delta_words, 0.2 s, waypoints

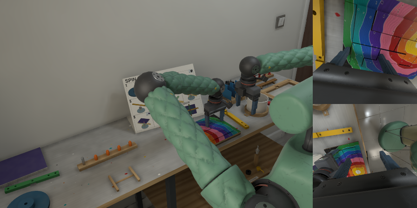R 367 706 1142, 0 100 0, 51 0 -86, 85. L 247 854 1257, 0 100 0, -86 0 -51, 86. Base. Camera 889, -4 50 87, 100 7 0

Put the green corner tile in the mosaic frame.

R right 0 L up 1 tipaway 0 open 4 B500500500
